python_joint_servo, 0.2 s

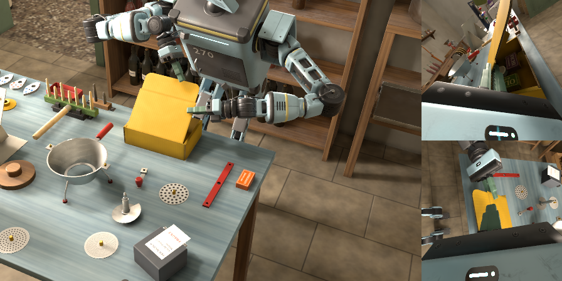R joints 120 31 -68 124 -98 71 -8, 435 18 257, 29 60 -74, 91 8 41, 0. L joints 93 61 -77 123 -59 14 -101, 477 82 159, 31 -93 -20, -64 -4 -77, 5. Torso joints 369. Base. Camera 1820 774 1265, -70 -32 -64, -44 89 5
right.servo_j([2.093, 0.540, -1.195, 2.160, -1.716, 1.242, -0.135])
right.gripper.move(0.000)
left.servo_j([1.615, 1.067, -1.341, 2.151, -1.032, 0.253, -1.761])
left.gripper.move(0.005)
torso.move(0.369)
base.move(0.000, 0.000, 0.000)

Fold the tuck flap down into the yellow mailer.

right.servo_j([2.102, 0.495, -1.202, 2.144, -1.737, 1.247, -0.104])
left.servo_j([1.603, 1.066, -1.332, 2.148, -1.022, 0.255, -1.771])
left.gripper.move(0.000)
